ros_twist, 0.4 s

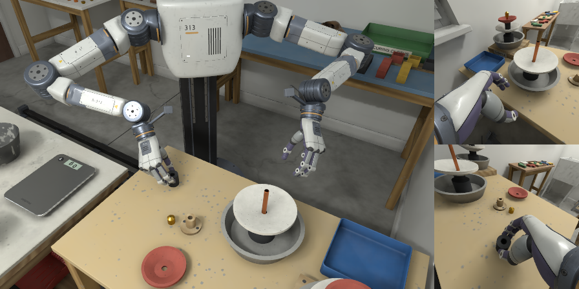R 479 -166 35, 10 46 -88, 98 -22 0, 28, tips 15 24 124, 23 68 125, 6 66 125, -10 42 57, -22 41 51. L 579 182 116, 8 -49 -87, -98 -18 1, 60, tips 15 -9 125, 24 -84 125, 6 -84 125, -10 -40 66, -22 -39 60. Base. Camera 1250 -162 782, -76 14 -63, 18 98 0

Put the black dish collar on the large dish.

right_twist: {linear: {x: 0.055, y: 0.048, z: 0.109}, angular: {x: 0.00, y: 0.00, z: 0.00}}
right_gripper: {position: 0.013}
right_thumb: {thumb_x: 0.000, thumb_y: 0.000, thumb_z: 0.000}
right_index: {index_x: 0.000, index_y: 0.000, index_z: 0.000}
right_middle: {middle_x: 0.000, middle_y: 0.000, middle_z: 0.000}
right_ring: {ring_x: -0.002, ring_y: 0.002, ring_z: -0.001}
right_little: {little_x: 0.000, little_y: 0.000, little_z: 0.000}
left_twist: {linear: {x: 0.000, y: 0.000, z: 0.000}, angular: {x: 0.00, y: 0.00, z: 0.00}}
left_gripper: {position: 0.060}
left_thumb: {thumb_x: 0.000, thumb_y: 0.000, thumb_z: 0.000}
left_index: {index_x: 0.000, index_y: 0.000, index_z: 0.000}
left_middle: {middle_x: 0.000, middle_y: 0.000, middle_z: 0.000}
left_ring: {ring_x: 0.000, ring_y: 0.000, ring_z: 0.000}
left_little: {little_x: 0.000, little_y: 0.000, little_z: 0.000}
cmd_vel: {linear: {x: 0.000, y: 0.000}, angular: {z: 0.000}}
